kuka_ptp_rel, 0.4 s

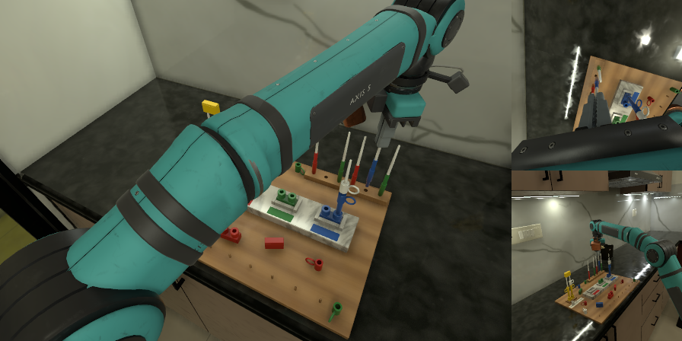R joints 35 29 56 0 95 -138, 775 -508 190, 0 0 -100, -98 -22 0, 3. Camera 286 -381 587, 66 19 -72, 22 -97 -6

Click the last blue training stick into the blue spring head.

PTP_REL {A1 -1.94, A2 -7.49, A3 6.92, A4 -0.03, A5 0.58, A6 1.94}
GRIP(0.0)
